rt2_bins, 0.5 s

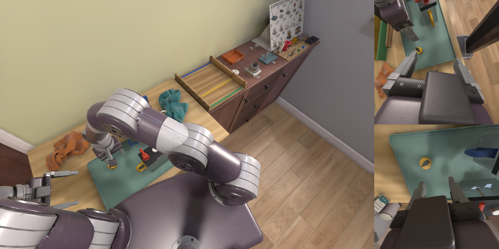R 372 188 1044, 2 7 -100, 39 -92 -6, 59. L 261 320 1130, 9 -64 -76, -97 13 -23, 94. Base. Camera 5 -22 1754, 49 -19 -85, -36 -93 0

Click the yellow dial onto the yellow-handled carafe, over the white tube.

0 139 164 85 109 128 111 95 120 141 128 132 162 191 0 128 128 128
